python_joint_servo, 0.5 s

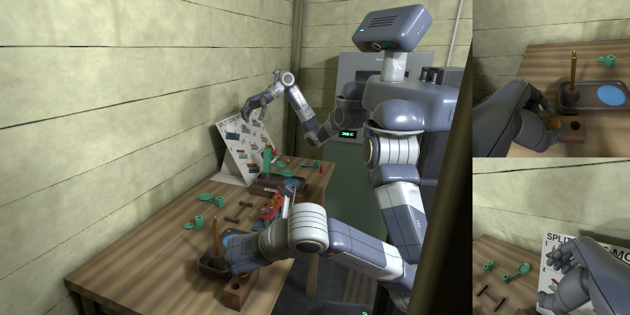R joints 68 62 -31 100 88 -97 36, 456 -301 282, 6 70 -71, 100 -9 0, 44, tips 15 17 124, 21 76 126, 4 77 126, -12 77 122, -27 79 109. L joints 94 44 -57 102 78 -89 2, 408 370 92, 2 -51 -86, -100 -5 0, 13, tips 15 -27 124, 15 -66 125, 6 -44 74, -10 -40 66, -22 -39 59. Torso joints 546. Base. Camera 341 925 547, 14 -93 -34, -99 -15 -1
right.servo_j([1.188, 1.088, -0.540, 1.741, 1.533, -1.689, 0.636])
right.gripper.move(0.044)
right.move_thumb(0.015, 0.017, 0.124)
right.move_index(0.021, 0.076, 0.126)
right.move_middle(0.004, 0.077, 0.126)
right.move_ring(-0.012, 0.077, 0.122)
right.move_little(-0.027, 0.079, 0.109)
left.servo_j([1.639, 0.767, -0.990, 1.780, 1.354, -1.547, 0.039])
left.gripper.move(0.013)
left.move_thumb(0.015, -0.027, 0.124)
left.move_index(0.015, -0.066, 0.125)
left.move_middle(0.006, -0.044, 0.074)
left.move_ring(-0.010, -0.040, 0.066)
left.move_little(-0.022, -0.039, 0.059)
torso.move(0.546)
base.move(0.000, 0.000, 0.000)

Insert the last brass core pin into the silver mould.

right.move_middle(0.004, 0.077, 0.125)
left.servo_j([1.627, 0.733, -1.012, 1.760, 1.304, -1.509, 0.013])
left.gripper.move(0.009)
left.move_thumb(0.016, -0.031, 0.124)
left.move_index(0.015, -0.064, 0.125)
left.move_little(-0.021, -0.039, 0.060)
